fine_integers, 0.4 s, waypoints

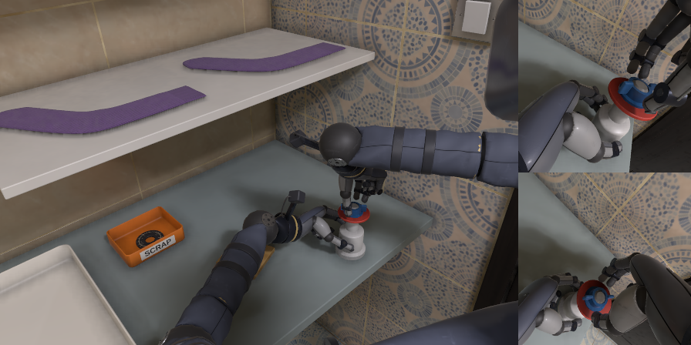R 625 -12 137, 0 0 -100, 76 -65 0, 47, tips 11 16 124, 25 77 125, 6 79 125, -10 41 59, -22 40 53. L 628 -8 42, -24 -83 -50, -96 28 0, 50, tips 16 -12 125, 24 -77 126, 7 -78 125, -10 -43 56, -22 -42 51. Base. Camera -72 190 674, 84 0 -54, -4 -100 -5
62457,-1158,13670,-28576,-13052,23,4678,1136,1635,12372,2456,7734,12509,590,7893,12538,-975,4150,5884,-2187,4013,5333,62799,-766,4195,13143,-17463,7636,5035,1605,-1197,12466,2445,-7703,12564,663,-7762,12527,-982,-4287,5592,-2162,-4159,5084,0,0,0

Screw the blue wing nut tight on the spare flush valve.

59978,-2355,18431,-28167,-15445,-1946,5856,1455,1019,12418,2353,8314,12591,588,8396,12506,-975,4054,6394,-2162,3987,5806,63335,878,4587,13162,-17444,7629,7756,1505,161,12419,2392,-9369,12563,656,-9377,12526,-982,-4137,5892,-2165,-4050,5391,0,1,-1
